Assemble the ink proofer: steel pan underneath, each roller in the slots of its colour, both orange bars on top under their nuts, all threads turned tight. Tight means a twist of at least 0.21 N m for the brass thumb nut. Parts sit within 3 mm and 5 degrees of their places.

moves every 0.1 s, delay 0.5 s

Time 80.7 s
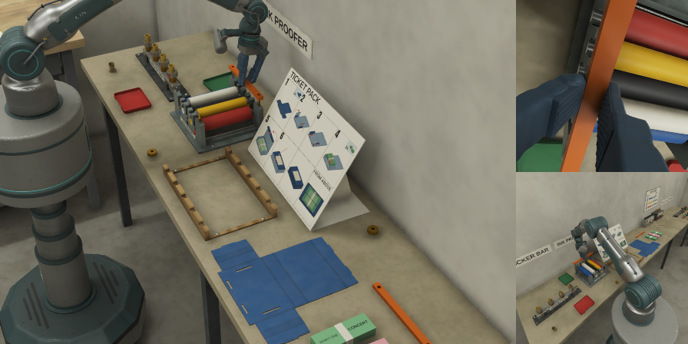C538 R487800750486599493411484458017e413695730

R498501500
R497501500
R497501500
R499502501
R499504501
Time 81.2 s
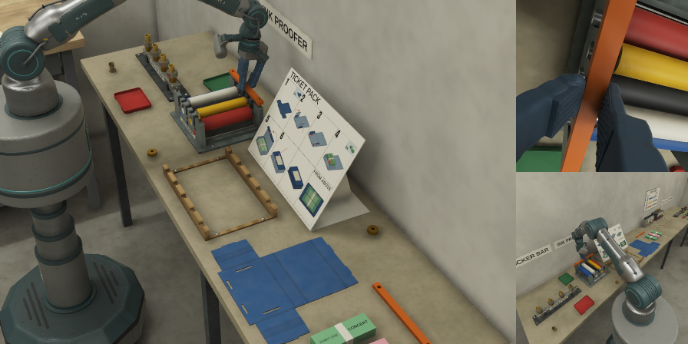C538 R487804750485599493411484458017e414697731

R499504501
hold
R498500500
hold
hold
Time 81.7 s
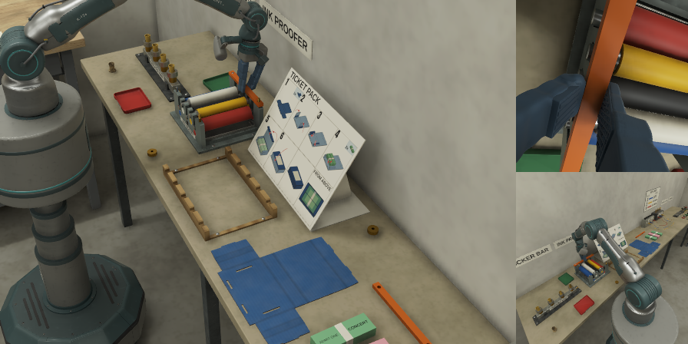C538 R487806750485599493411484458017e415698731

R499498500
hold
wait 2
R498499500500500500510
R498499500500500500507
hold
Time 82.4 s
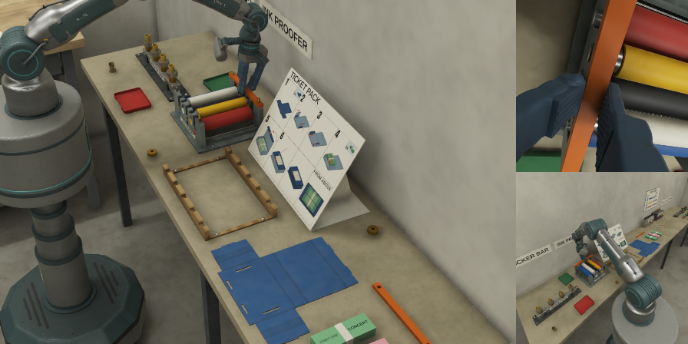C538 R487807750485599493411484458017e415699731

R499498500
hold
hold
hold
hold
hold
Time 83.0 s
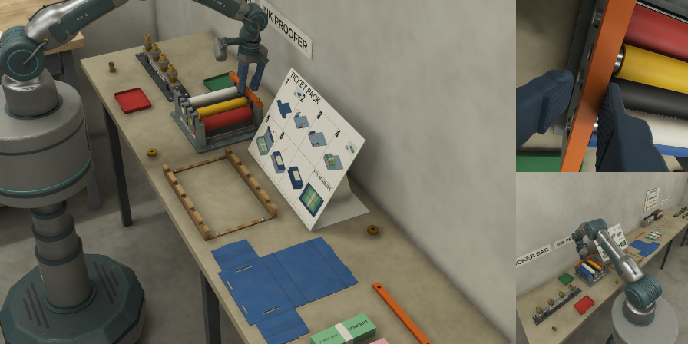C538 R487807750485599493411484458024e415698731

hold
hold
R498499500
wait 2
R498491500
R497484499
R497476494
R498473485
R500479469500499499500
R500491455501499498500
R500497447
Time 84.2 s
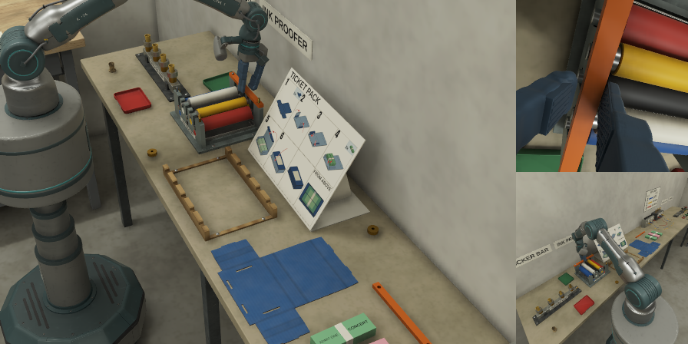C538 R487804750486599493411484458024e414696731

R500498446501500499500
R500500447500500499500
R500501448500499498500
R500504448500499498500
R500508448
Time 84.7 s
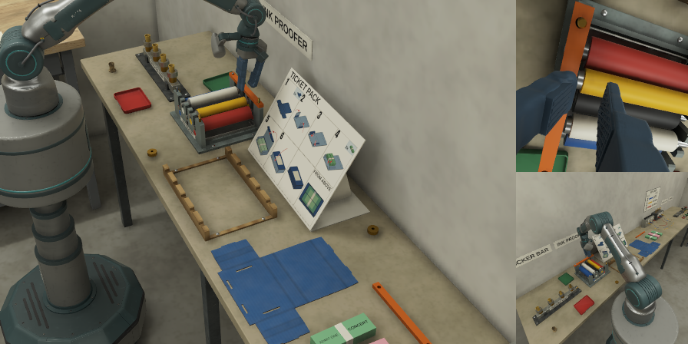C538 R487796729488599495411487457024e411688720

R500513449500500499500
R500517451500499498500
R500521453500499498500
R500523456500500498500
R500524462500500498500
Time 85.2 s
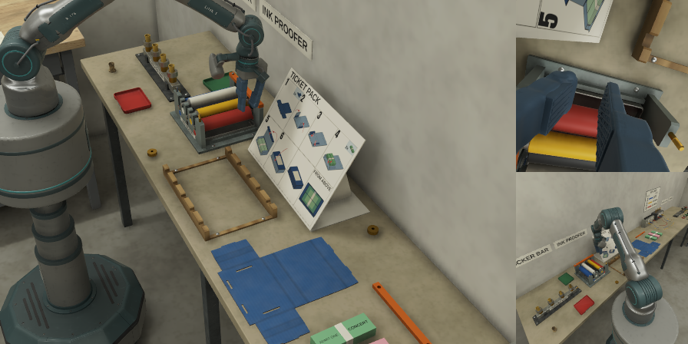C538 R487798703490599496411489456024e411686706

R500521468
R499515477
R499509486500500499500
R499503494
hold
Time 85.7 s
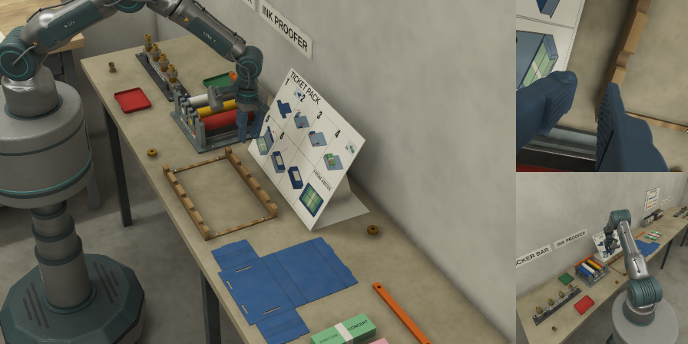C538 R488812677493600497411492455024e414692692

hold
hold
hold
hold
B500497500
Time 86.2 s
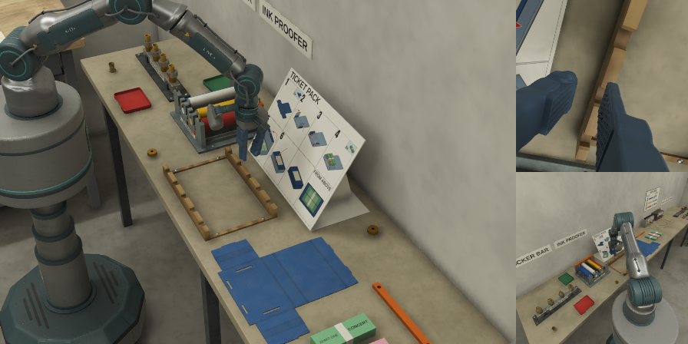C538 R488816671494600497411493455024e416696688

B500491500
B500484500
B500477500
B500471499
B500465499
B499460499
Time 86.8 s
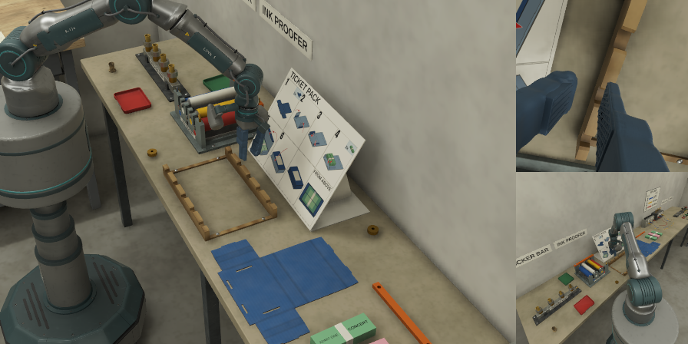C538 R489815670494600497411493455024e416696687

B499454500
R498498500 B500449500
B500444499
B499440499
B499437499
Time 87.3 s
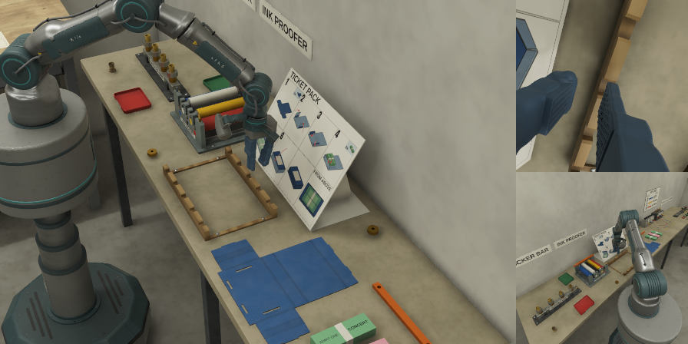C538 R496816655494600497411493455024e424696672

B499434499
B500431499
B500429499
B499428498
B499427498
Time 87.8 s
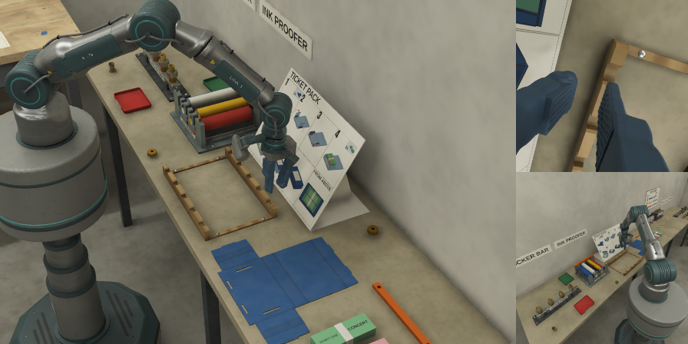C538 R511816623494600497411493455024e437696644

B499427499
B499428499
B499429499
B500431499
B500433499
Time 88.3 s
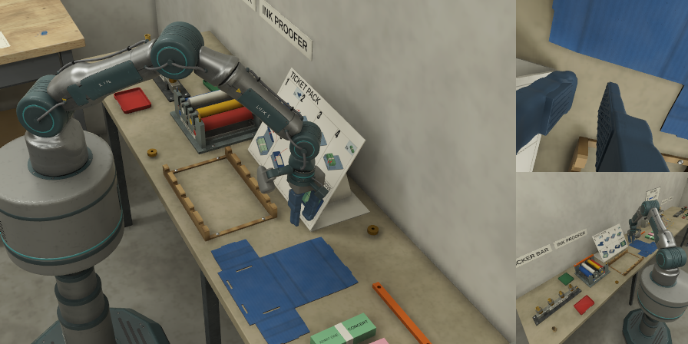C538 R526816592494600497411493456024e454696609

B500436499
B499440499
B499444499
B499448499
B500453500
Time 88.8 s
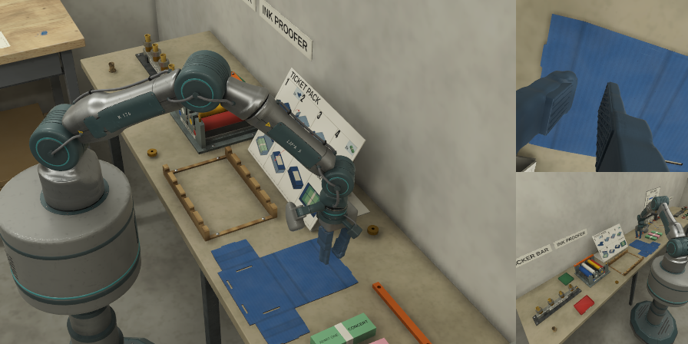C538 R543816557494600497410493456024e471696575

B500458500
B500464499
B500470499
B500476500
B500482500
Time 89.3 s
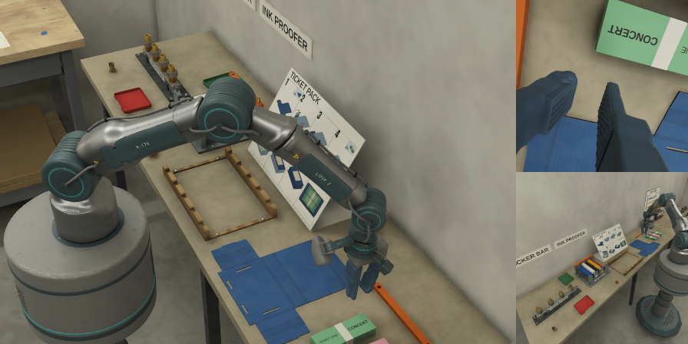C538 R557816528494600497410493456024e483696548

B500489500
hold
hold
hold
hold
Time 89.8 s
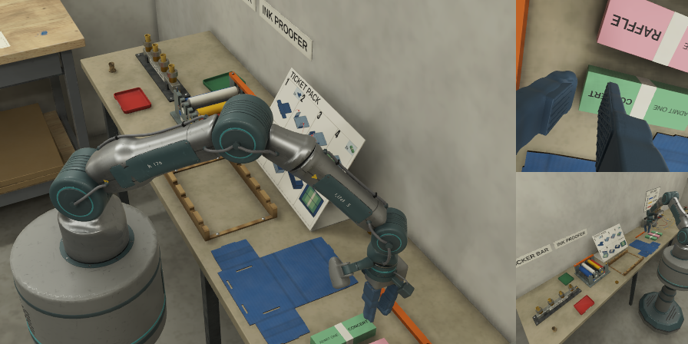C538 R562816516494600497410493456024e490695534

hold
R505500504
R512502509
R521505514
R528507516
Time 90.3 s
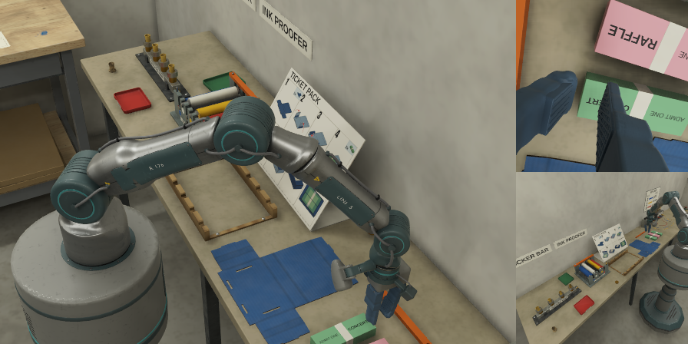C538 R563816515494600497410493456024e491696533

R530507518
R528507517
R521504513
R513502508
R506500504
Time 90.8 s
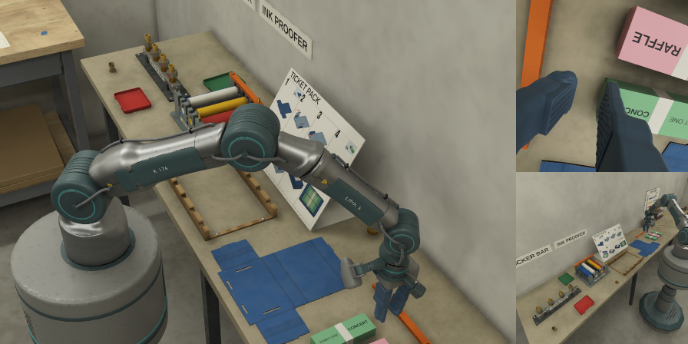C538 R572818520493600497410493456024e495704536

hold
hold
hold
R498503503499500502500
R497509506498500504500
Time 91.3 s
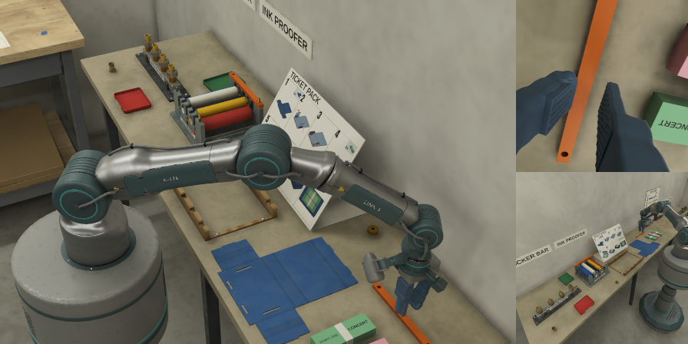C538 R582821526493600497410493456024e500717539

R497516507497500504500
R497518506497500503500
R497516503
R497511500500500501500
R497508500
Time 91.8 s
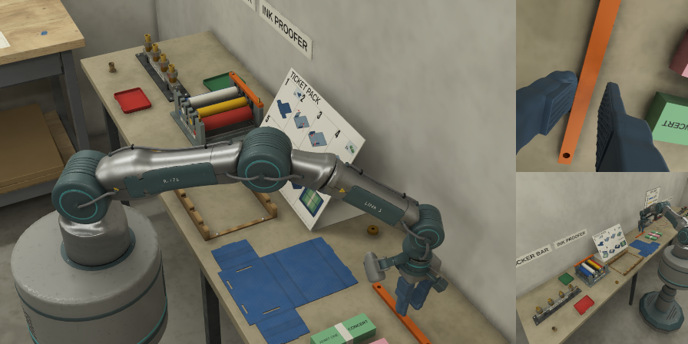C538 R582823527490599496411490456024e501720540

R498507500
R499503501
hold
hold
R499501500500500499476
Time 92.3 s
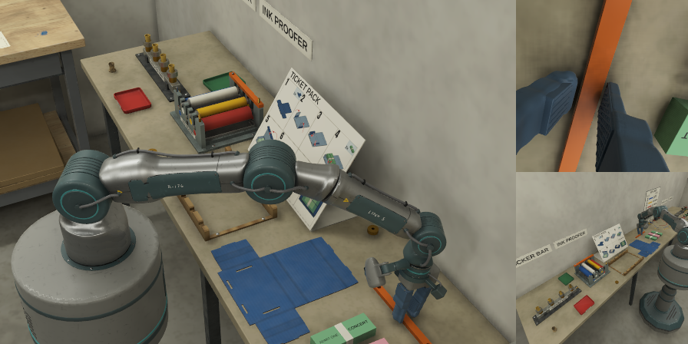C538 R581831528487599494411485457024e503728542

hold
hold
hold
hold
hold
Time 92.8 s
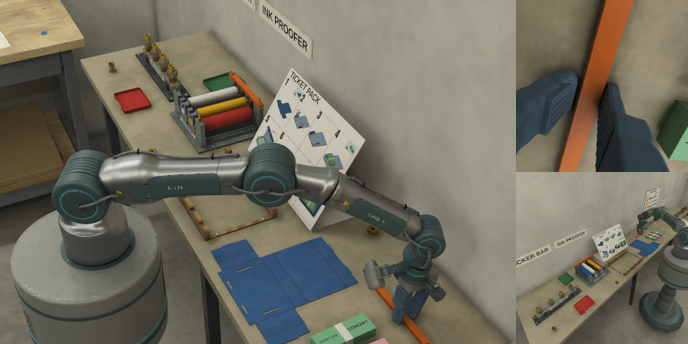C538 R581832528487599493411485457024e503729542

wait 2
R498492501
R496484503
R488477514
R478477526
R472477536
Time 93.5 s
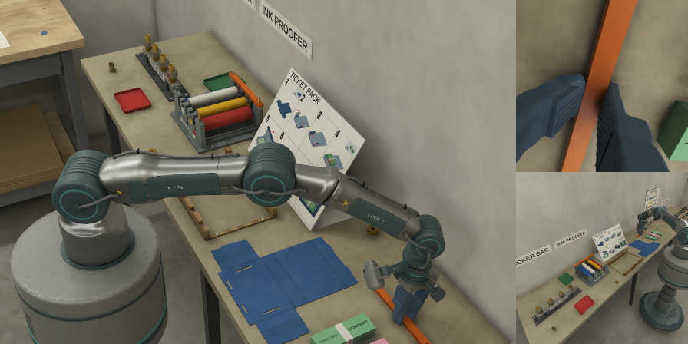C538 R581832528487599494411486457017e503729542

R469479541500500501500
R467480542
R467480542
R467479542
R467479542
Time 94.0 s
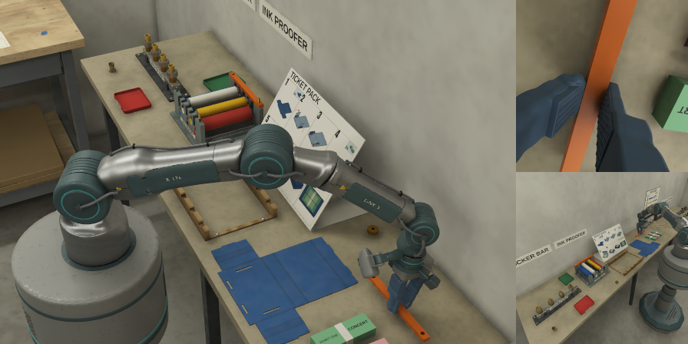C538 R576824536488599493411486457017e499711547

R467480542
R468480542
R468480543
R468480543
R467481543
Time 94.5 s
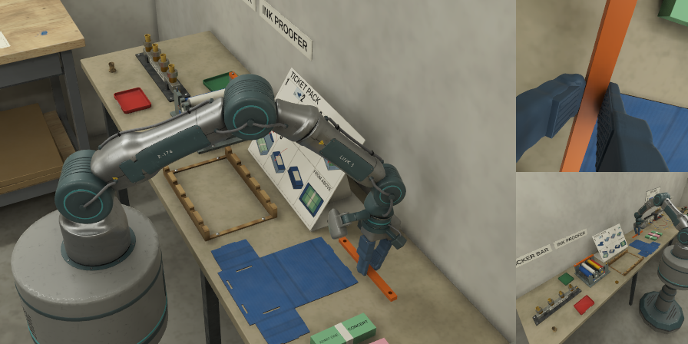C538 R557813561488599493411486457017e489691559

R467482542
R467485543
R467487544
R466490544
R466492544
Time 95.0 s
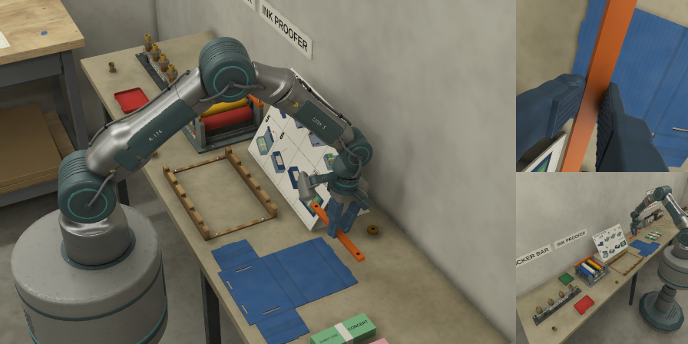C538 R542804581488599493411486457017e477677570

R466495544
R466497544
R466498544
R466499544
R467499543
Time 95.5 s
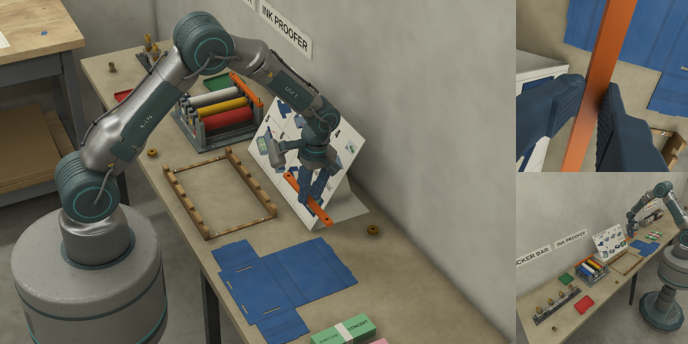C538 R524798605487599493411486457017e466670581

R467499543
R467499544
R466499544
R466499543
R467499543
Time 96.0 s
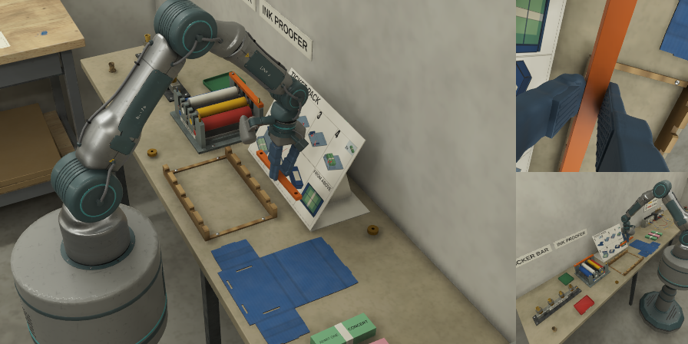C538 R506797629487599493411485457017e457669593

R467498543501500500500
R467498543
R467499543
R467499543
R467499542
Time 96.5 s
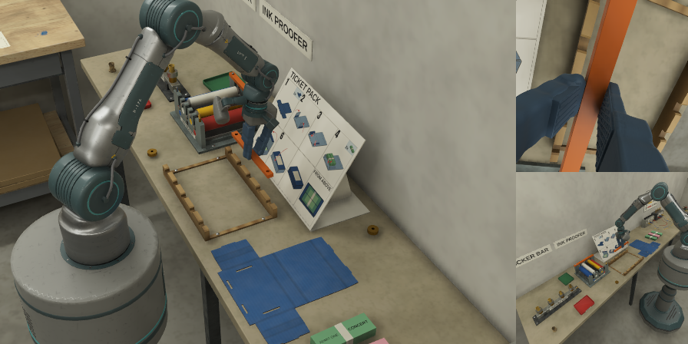C538 R489798653487599493411485457017e448671605

R467498542
R467498543
R467498543
R467499543
R467499543
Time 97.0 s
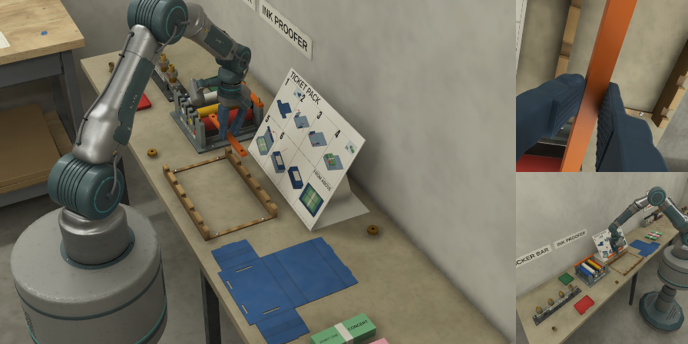C538 R469798680487599493411486457017e440676618

R467499543
R467498542
R470498538
R474499532
R482499522
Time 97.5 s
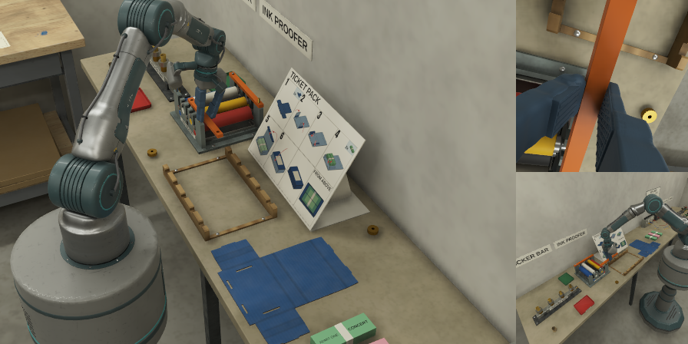C538 R451798704487599493411485457017e431686630

R488498514
R494497506
hold
R500498498
hold
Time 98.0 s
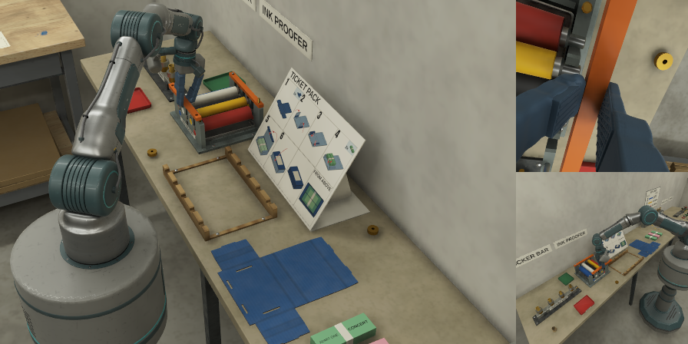C538 R437798722487599493411485457017e424700641

R500498498500500499500
hold
R502498500500500500500
R507499504500500501500
R511499507499501501500
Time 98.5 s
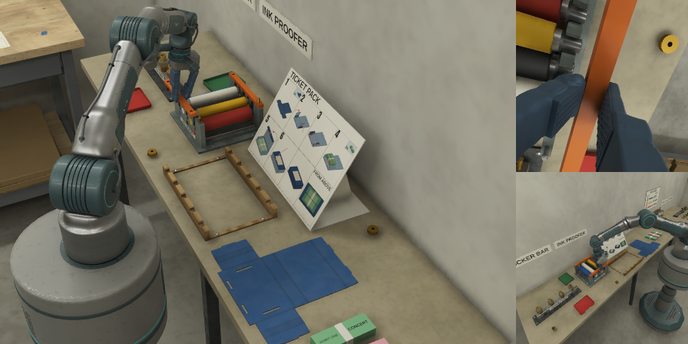C538 R435798725487599494411485457017e423702642

R512500507499501501500
R509501505500500501500
R504502502
R500504499
R499506498
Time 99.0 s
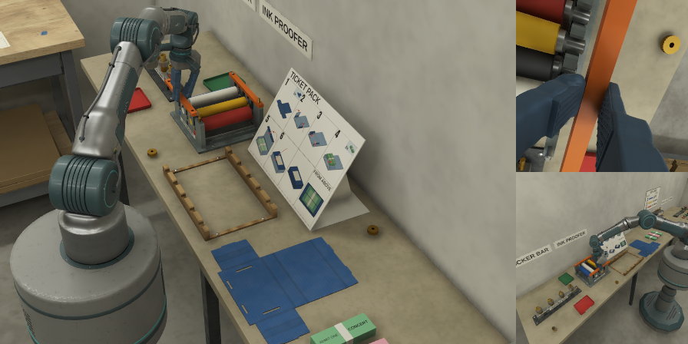C538 R437798727487599493411485457017e425706643

R499508498
R500508498
R500509499
R500505500
R499501500
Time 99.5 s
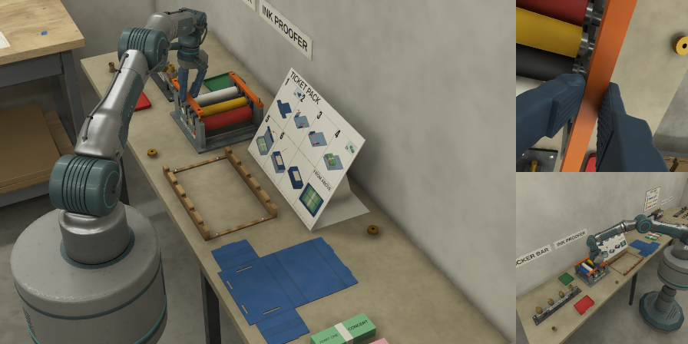C538 R441800729486599492411484457017e427711645

R497499499
R497501499
R498501499
R499503499
R499504499500500500500
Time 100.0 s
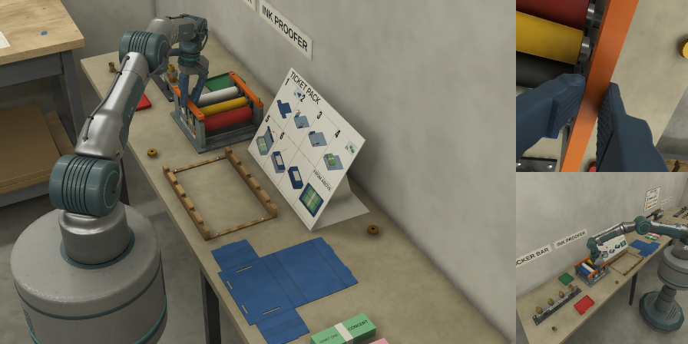C538 R441804729486599492411483458017e427714646

R499503499
R499501499
hold
hold
R500498499500500500500
